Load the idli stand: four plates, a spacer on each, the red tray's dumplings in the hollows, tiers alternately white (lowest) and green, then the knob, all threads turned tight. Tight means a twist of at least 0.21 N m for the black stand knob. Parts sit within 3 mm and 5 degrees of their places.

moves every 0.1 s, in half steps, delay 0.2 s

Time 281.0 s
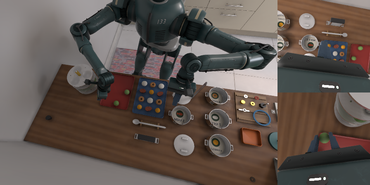C566 R424681325450586495489500599033e414620393 L534648297484587453405500532000e616610335

R457420521500556500500e511454499
R456420523500554500500e516438500
R448424529500552500500e516430506
R439436537500548500500e509436514
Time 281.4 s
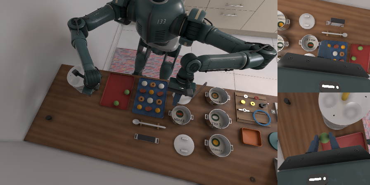C566 R414663330452587515530500596033e415613393 L534648297484587453405500532000e616610335

R429464544500534500500e488456529
R425492549500518500500e467482540
R437510541e464500538
R457512528e475502529
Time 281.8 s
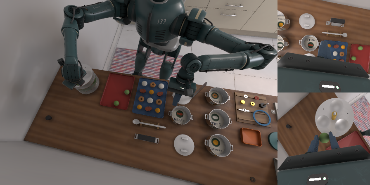C566 R401653338459587528556500583033e416600396 L534648297484587453405500532000e616610335

R480506514
hold
hold
hold
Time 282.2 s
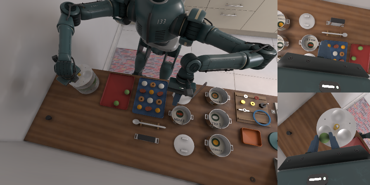C566 R393654343459587529557500582033e410600403 L534648297484587453405500532000e616610335

R492512506
R484524512
R479538518
R480542517502502501500
R485540511
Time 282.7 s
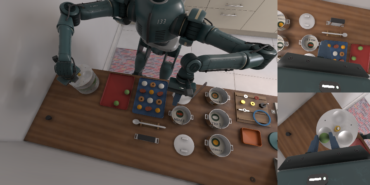C566 R391658345459587528557500582033e409601404 L534648297484587453405500532000e616610335

R495530503500500500506
R499518502
hold
R500500500
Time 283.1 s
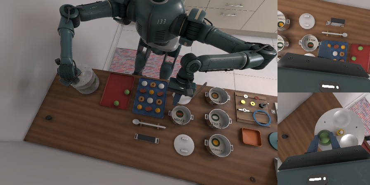C566 R389665347459586529558500582039e407604405 L534648297484587453405500532000e616610335

R501496498
R501480498
R505462497
R523448486500496500500
R546448471500488500503
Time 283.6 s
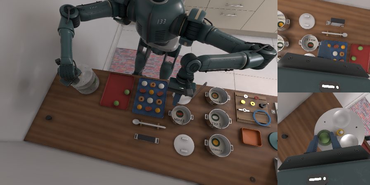C566 R389664347459586529558500582039e407604405 L534648297484587453405500532000e616610335

R568482462500472500500
R581522459500456500500
R585540460500448500500
R585540460500446500500
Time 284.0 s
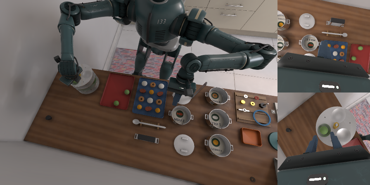C566 R398656342456586525549500587042e411600402 L534648297484587453405500532000e616610335

R587536459500446500500
R589536459500446500500
R588536460500448500500
R588544460500448500500e528508471
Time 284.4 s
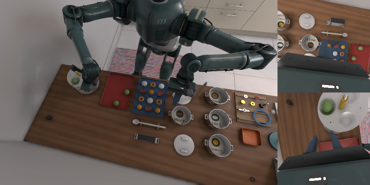C566 R416664333450586507512500599042e414601398 L534648297484587453405500532000e616610335

R585552460497450500500
R580560464497452500500
R570570468500458500500
R556568472500466500500
